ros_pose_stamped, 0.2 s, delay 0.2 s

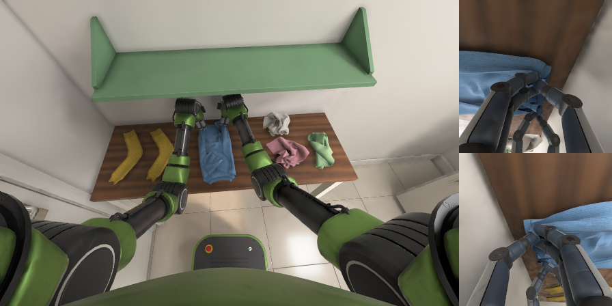R 722 38 837, 7 20 -98, -100 -4 -8, 0, tips 0 -4 145, 12 6 148, -12 3 147. L 699 136 837, 10 -19 -98, 99 12 8, 0, tips 0 5 145, 12 -5 147, -12 1 145. Base. Camera 104 1 1531, 52 0 -85, 0 -100 0
right_pose: {position: {x: 0.7222, y: 0.0381, z: 0.8372}, orientation: {x: -0.719, y: 0.686, z: 0.043, w: 0.099}}
right_gripper: {position: 0.0000}
right_thumb: {thumb_x: 0.0000, thumb_y: -0.0038, thumb_z: 0.1449}
right_index: {index_x: 0.0115, index_y: 0.0056, index_z: 0.1481}
right_middle: {middle_x: -0.0115, middle_y: 0.0028, middle_z: 0.1469}
left_pose: {position: {x: 0.6990, y: 0.1357, z: 0.8369}, orientation: {x: 0.661, y: 0.743, z: -0.036, w: 0.101}}
left_gripper: {position: 0.0000}
left_thumb: {thumb_x: 0.0000, thumb_y: 0.0046, thumb_z: 0.1453}
left_index: {index_x: 0.0115, index_y: -0.0049, index_z: 0.1474}
left_middle: {middle_x: -0.0115, middle_y: 0.0009, middle_z: 0.1451}
base: {forward: 0.0000, left: 0.0000, turn_left: 0.000}

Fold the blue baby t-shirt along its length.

right_pose: {position: {x: 0.7219, y: 0.0484, z: 0.8300}, orientation: {x: -0.719, y: 0.686, z: 0.046, w: 0.101}}
right_thumb: {thumb_x: 0.0000, thumb_y: 0.0190, thumb_z: 0.1310}
right_index: {index_x: 0.0115, index_y: -0.0158, index_z: 0.1363}
right_middle: {middle_x: -0.0115, middle_y: -0.0164, middle_z: 0.1367}
left_pose: {position: {x: 0.6998, y: 0.1262, z: 0.8296}, orientation: {x: 0.660, y: 0.743, z: -0.040, w: 0.106}}
left_gripper: {position: 0.0002}
left_thumb: {thumb_x: 0.0000, thumb_y: -0.0193, thumb_z: 0.1305}
left_index: {index_x: 0.0115, index_y: 0.0166, index_z: 0.1359}
left_middle: {middle_x: -0.0115, middle_y: 0.0159, middle_z: 0.1364}
